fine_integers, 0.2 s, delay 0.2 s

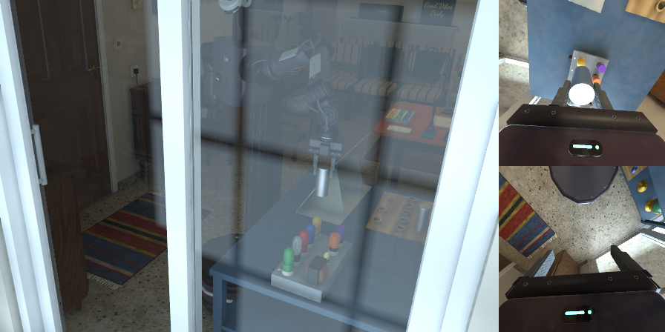R 372 -42 127, 0 0 -100, 0 100 0, 110. L 140 742 306, 0 -1 -100, -65 76 0, 43. Base. Camera 1120 1850 961, -48 -78 -40, -86 51 3
37222,-4232,12685,4,-31398,30,11000,13954,74223,30563,10917,-29391,94,4349,0,0,0

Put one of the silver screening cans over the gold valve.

37285,-4264,12650,3,-31408,18,11000,13915,73538,24535,10857,-29424,-29,3390,1,-5,-1
